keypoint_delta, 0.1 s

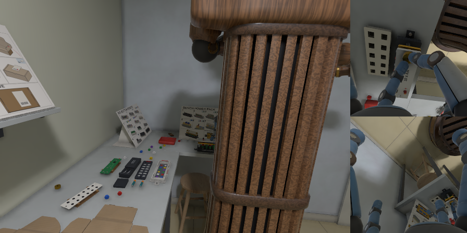R 751 266 1224, 0 100 0, -100 0 9, 195, tips 0 -110 179, 109 0 179, 0 109 179, -109 0 179. L 355 437 1296, 0 100 0, 76 0 -65, 6, tips 0 13 179, 146 0 157, 1 -13 179, -146 0 157. Base. Camera 553, 1 23 97, 100 -4 0

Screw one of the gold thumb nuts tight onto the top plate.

R500500500r500500500 L500499500510501508491501493t500499499i501500500m500499501 B500500500
